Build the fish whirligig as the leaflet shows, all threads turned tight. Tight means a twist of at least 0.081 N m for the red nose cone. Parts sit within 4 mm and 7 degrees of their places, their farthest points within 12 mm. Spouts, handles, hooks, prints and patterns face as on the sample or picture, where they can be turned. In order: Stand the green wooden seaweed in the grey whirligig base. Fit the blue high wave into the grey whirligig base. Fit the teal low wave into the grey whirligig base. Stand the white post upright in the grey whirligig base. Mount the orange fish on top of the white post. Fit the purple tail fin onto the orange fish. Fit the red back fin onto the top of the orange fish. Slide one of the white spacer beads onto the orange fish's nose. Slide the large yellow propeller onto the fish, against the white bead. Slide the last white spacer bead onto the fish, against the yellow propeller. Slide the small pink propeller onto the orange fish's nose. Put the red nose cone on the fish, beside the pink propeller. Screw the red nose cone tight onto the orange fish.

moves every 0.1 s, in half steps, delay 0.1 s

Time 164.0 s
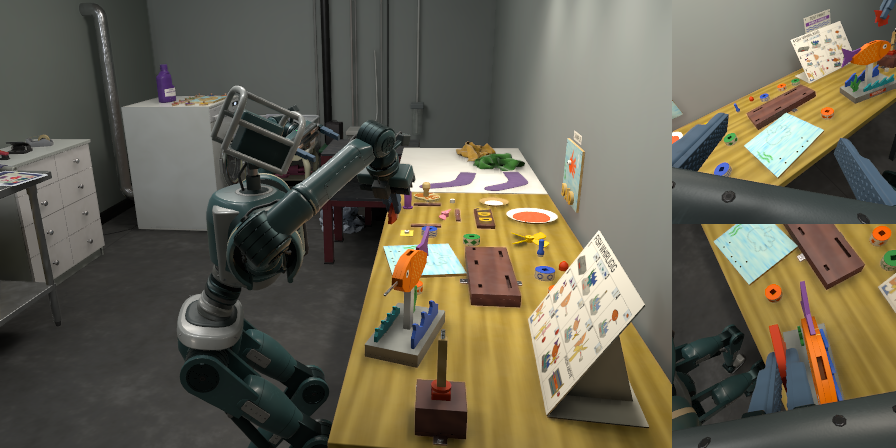C519 R527609568522584550591502458007e460601506 L488603716575528441435543438110e422657761

R509506495
R516514492
R527522486
R534528482500502503500
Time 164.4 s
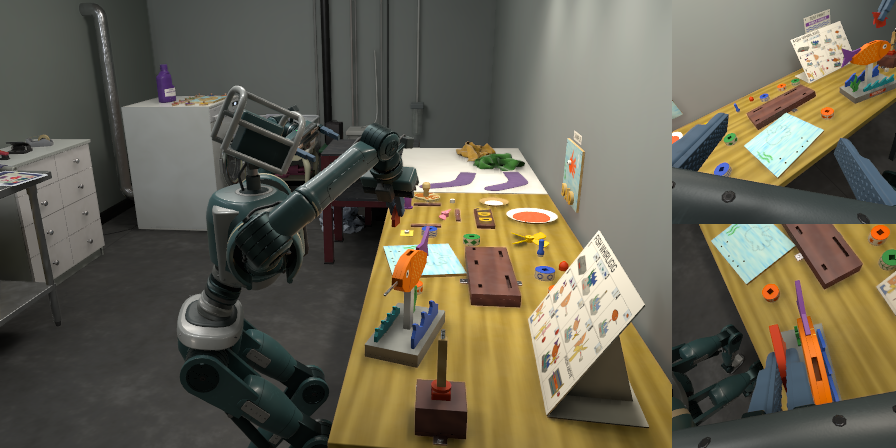C519 R529611567522584550591502458007e460601506 L488603716575528441435543438110e422657761

R533536483
R527540486500502500500
R517536489
R508530494
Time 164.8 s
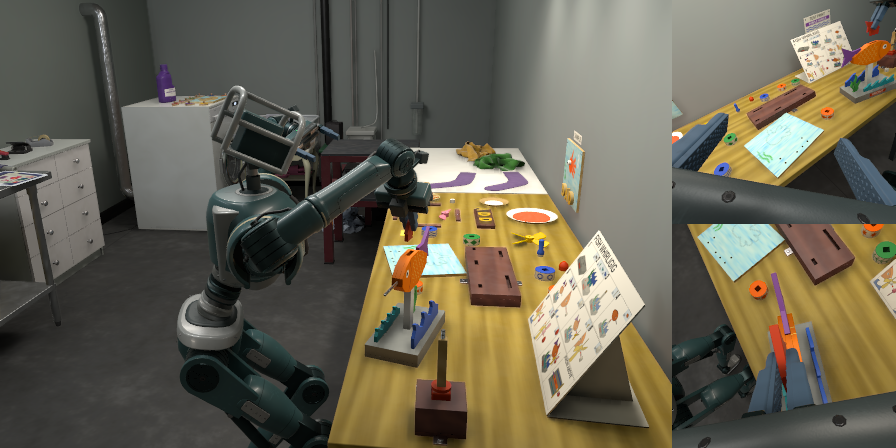C519 R536619563521584550590503457007e463604505 L488603716575528441435543438110e422657761

R503520500
R500512500
hold
R500502500
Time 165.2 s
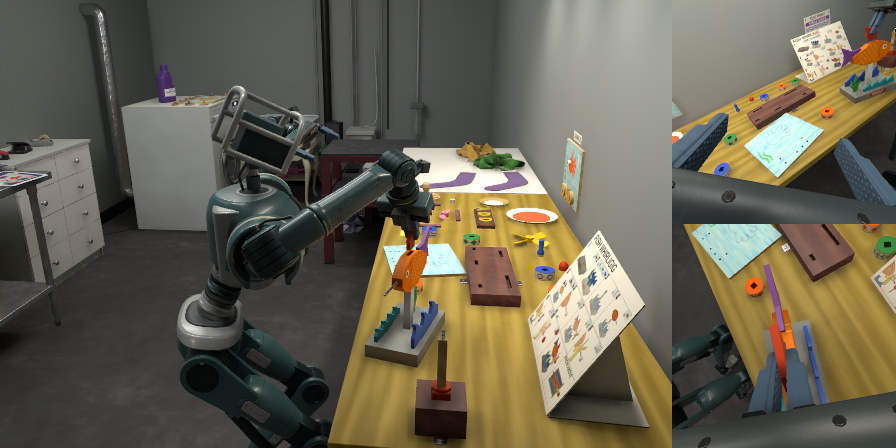C519 R536623563521584550590503457007e463607503 L488603716575528441435543438110e422657761

hold
R500500500
hold
hold
hold
R501498502
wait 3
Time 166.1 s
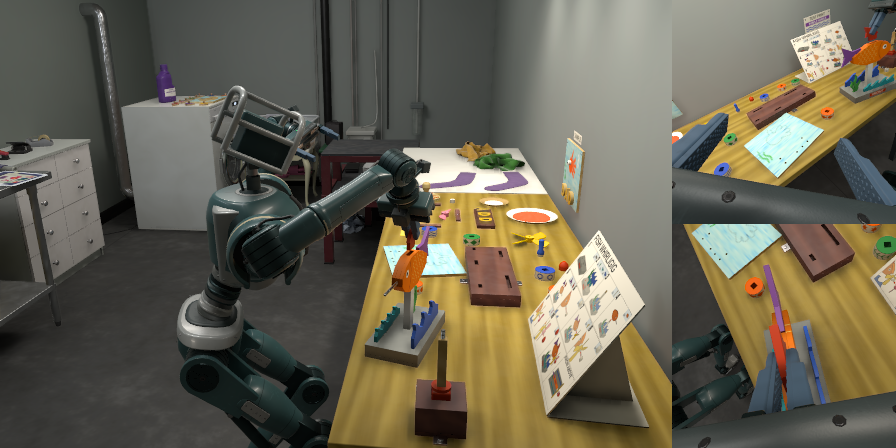C519 R536622563521584550590503457007e463606504 L488603716575528441435543438110e422657761

R499502498
R497504500
R498506501498500501500
R500508500
R500510500
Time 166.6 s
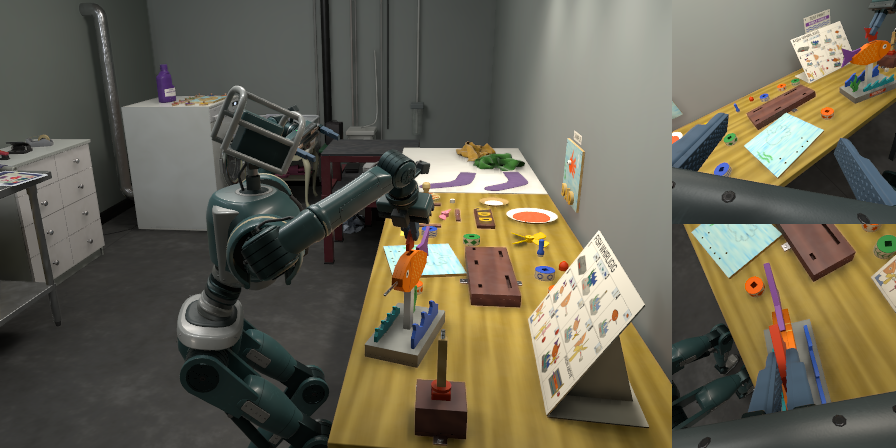C519 R536623563521584550590503457007e463607503 L488603716575528441435543438110e422657761

R500512500
R498512501
R498510501
R499512498
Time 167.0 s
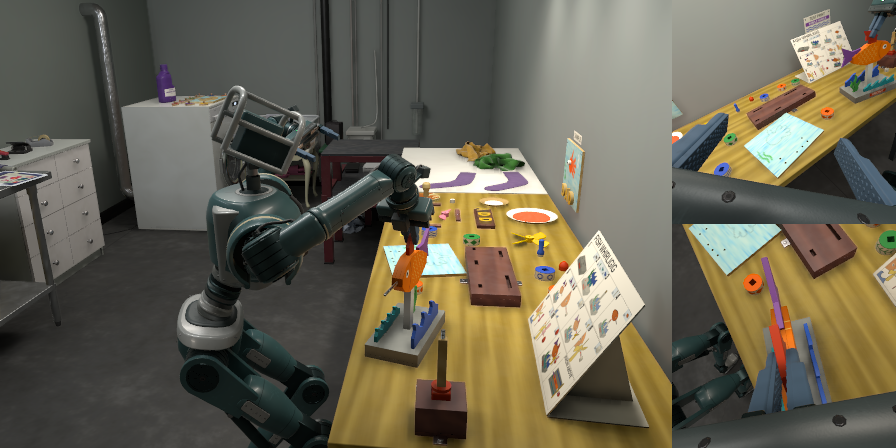C519 R536626563521584550590503457007e463608503 L488603716575528441435543438110e422657761

R502500499
hold
R501496502
hold
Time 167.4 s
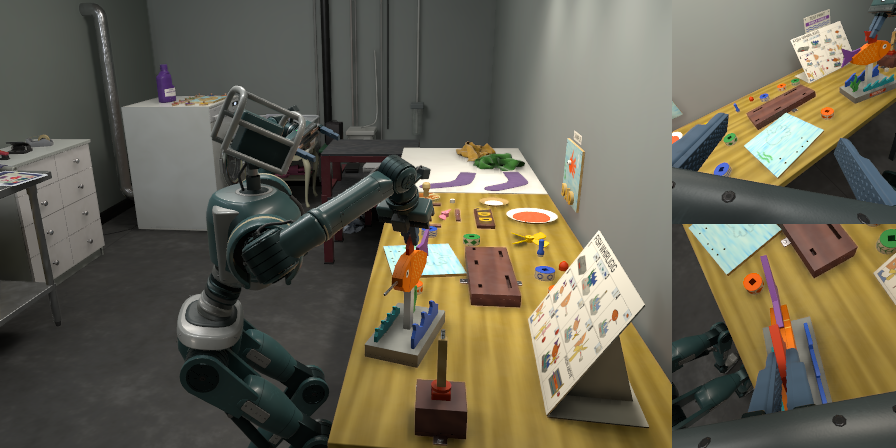C519 R536626563521584549590503457007e463608503 L488603716575528441435543438110e422657761

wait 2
R500500500
R499502498502500499500
R497506500500500497500
R497508500500500497500
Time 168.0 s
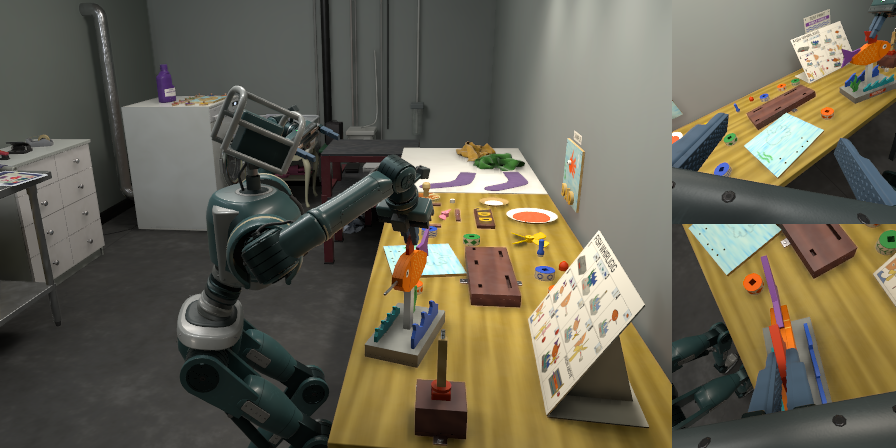C519 R536626563521584550590503457007e463609503 L488603716575528441435543438110e422657761

R497512500502498499500
R496514501502498499500
R496514501
R497514500502500499500
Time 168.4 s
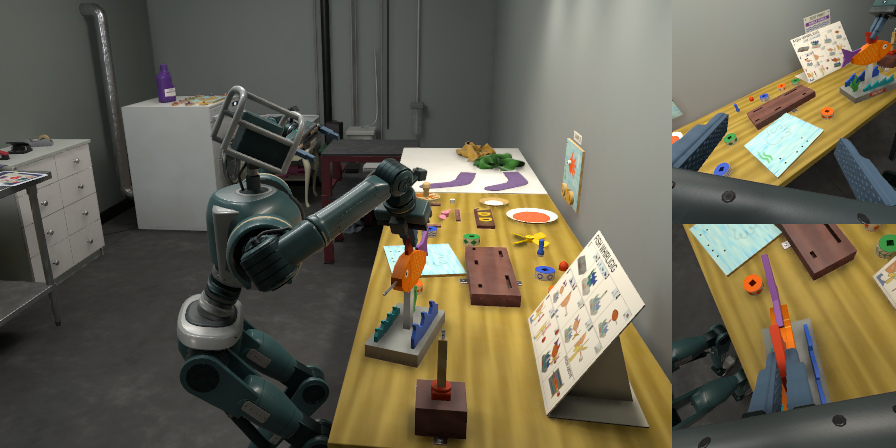C519 R535627563523583551590501457007e463612501 L488603716575528441435543438110e422657761

R497514500
R496512498500498497500
R497510500
hold
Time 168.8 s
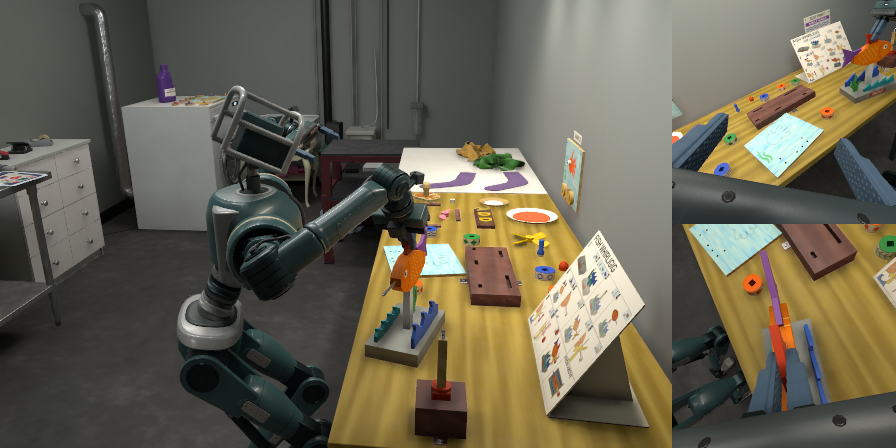C519 R535629563525582551591499458007e462616500 L488603716575528441435543438110e422657761

hold
hold
R500508500
R500512500
R499514498
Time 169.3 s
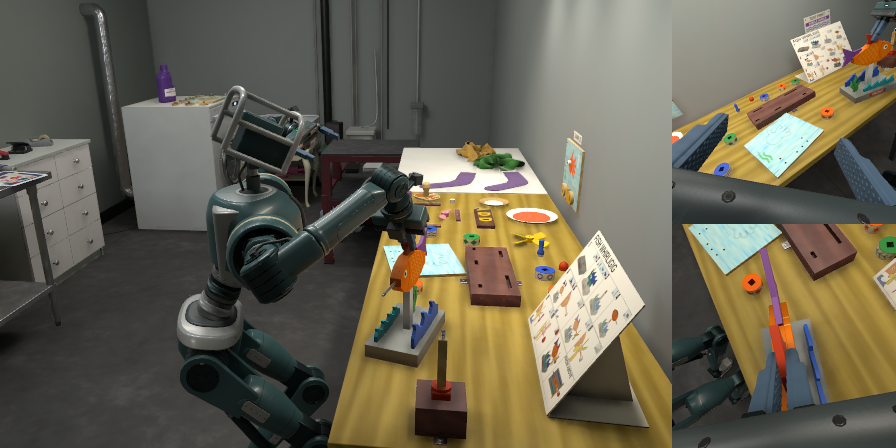C519 R534629563525582551591499458007e462617500 L488603716575528441435543438110e422657761

R499516498
R500518500
R502500499500500500500
R501500502500500503500
